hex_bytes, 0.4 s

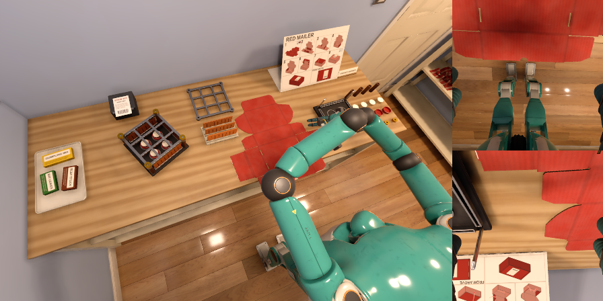R 562 845 566, -17 86 48, -94 0 -34, 126, tips 0 -75 146, 12 73 147, -12 73 147. L 423 721 328, 3 100 0, 94 -3 34, 126, tips 0 75 146, 12 -74 147, -12 -74 147. Base. Camera 974, 8 91 40, 100 -8 0

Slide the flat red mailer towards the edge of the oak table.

8408078628008008003A28008A97FF8007337FF8007337FF9006708BD1B26686FC3C48007588068008D48068008D4806800800800
